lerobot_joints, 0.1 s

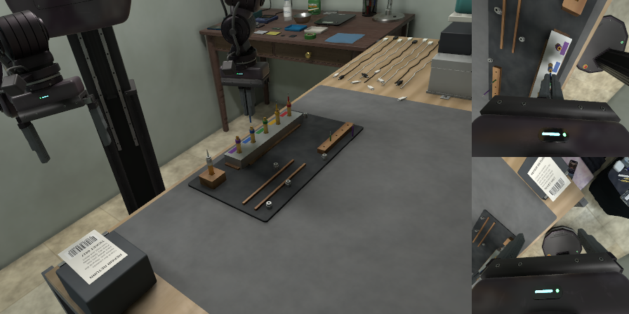R joints 10 -4 -24 113 2 -113 32, 460 -53 221, 16 7 -99, -16 -98 -10, 110. L joints 32 83 -57 123 -72 -18 -99, 318 341 128, 0 0 -100, -70 -71 0, 2. Torso joints 837. Base. Camera 1133 91 539, -82 20 -54, 31 94 -13
{"right_j1.pos": 10.1, "right_j2.pos": -3.6, "right_j3.pos": -24.1, "right_j4.pos": 112.7, "right_j5.pos": 2.2, "right_j6.pos": -113.3, "right_j7.pos": 32.3, "right_grip.pos": 100, "left_j1.pos": 32.2, "left_j2.pos": 82.8, "left_j3.pos": -56.6, "left_j4.pos": 122.7, "left_j5.pos": -72.2, "left_j6.pos": -18.4, "left_j7.pos": -99.4, "left_grip.pos": 2, "t1.pos": 837.0, "forward.pos": 0.0, "left.pos": 0.0, "turn_left.pos": 0.0}

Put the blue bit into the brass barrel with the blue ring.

{"right_j1.pos": 10.1, "right_j2.pos": -3.6, "right_j3.pos": -24.1, "right_j4.pos": 112.6, "right_j5.pos": 2.2, "right_j6.pos": -113.3, "right_j7.pos": 32.3, "right_grip.pos": 100, "left_j1.pos": 32.0, "left_j2.pos": 82.5, "left_j3.pos": -56.8, "left_j4.pos": 122.4, "left_j5.pos": -71.9, "left_j6.pos": -18.7, "left_j7.pos": -99.6, "left_grip.pos": 0, "t1.pos": 837.0, "forward.pos": 0.1, "left.pos": -0.1, "turn_left.pos": 0.0}
